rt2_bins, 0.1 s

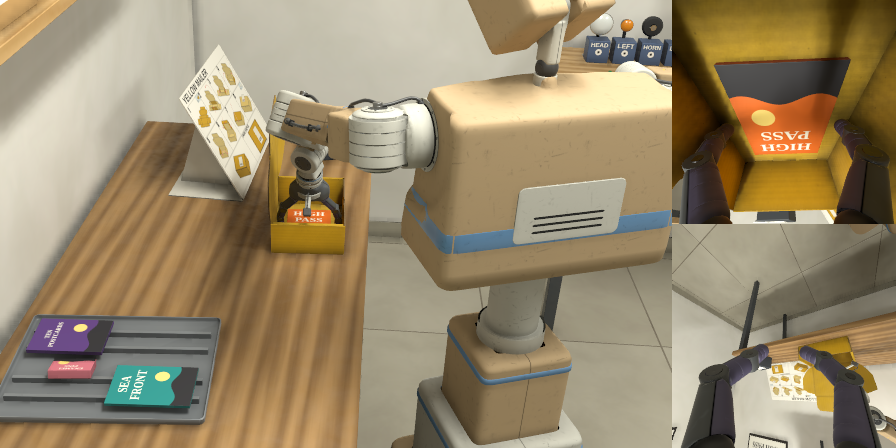R 378 -210 205, 50 40 -77, -63 78 0, 36, tips 0 -26 146, 0 26 147. L 572 245 19, 36 -11 -93, 27 96 0, 119, tips 0 68 146, 0 -68 147. Base. Camera -1209 725 1048, 83 -26 -49, -28 -96 3

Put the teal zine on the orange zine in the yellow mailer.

0 128 128 128 128 128 128 182 128 128 128 128 128 128 127 128 140 128 128 128 16 128 128 128 128 128 128 128 128 128
